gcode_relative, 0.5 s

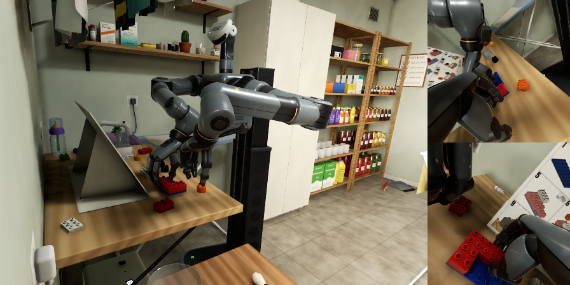R 384 319 33, 1 1 -100, 95 31 1, 25, tips 17 26 124, 25 68 125, 6 67 124, -14 43 57. L 314 458 89, 1 0 -100, -24 97 0, 43, tips 17 -17 124, 26 -76 125, 6 -76 125, -13 -41 67. Base. Camera 513 1093 347, -35 -91 -23, -94 35 5

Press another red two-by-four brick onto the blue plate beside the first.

T1 G91 G1 X0.4 Y0.5 Z-3.5 A0.0 B0.0 C0.0 S24.2
T1 M100 (thumb) -3.7 -34.0 12.0
T1 M100 (index) 1.0 17.4 5.5
T1 M100 (middle) 0.0 15.3 6.1
